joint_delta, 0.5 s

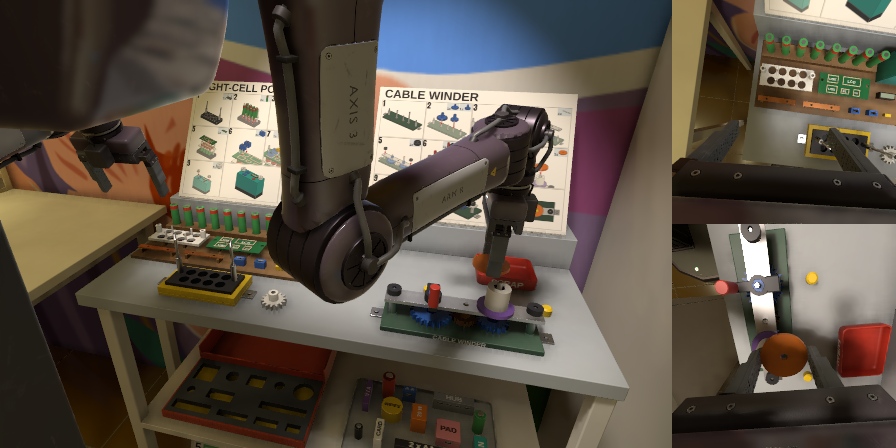R joints 0 -2 38 102 -11 -101 65, 375 -436 121, 0 0 -100, 100 -5 0, 57. L joints -20 1 -2 127 0 -87 2, 408 218 184, 34 0 -94, 0 -100 0, 110. Torso joints 882. Base. Camera -238 -291 457, 89 16 -43, 19 -98 1

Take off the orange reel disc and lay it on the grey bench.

R563555379304542614579490 L498500500502500501500500
